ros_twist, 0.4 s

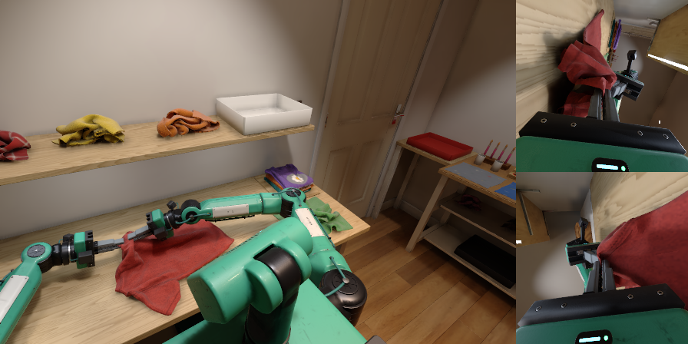R 625 130 100, 22 92 -32, 6 -34 -94, 3. L 631 172 87, -7 -98 -16, 0 -16 99, 4. Base. Camera -118 170 757, 70 -51 -51, -56 -83 7

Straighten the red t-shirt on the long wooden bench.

right_twist: {linear: {x: 0.000, y: 0.000, z: 0.001}, angular: {x: 0.00, y: 0.00, z: 0.00}}
right_gripper: {position: 0.005}
left_twist: {linear: {x: 0.002, y: -0.001, z: 0.001}, angular: {x: 0.00, y: 0.00, z: 0.00}}
left_gripper: {position: 0.000}
cmd_vel: {linear: {x: 0.000, y: 0.000}, angular: {z: 0.000}}
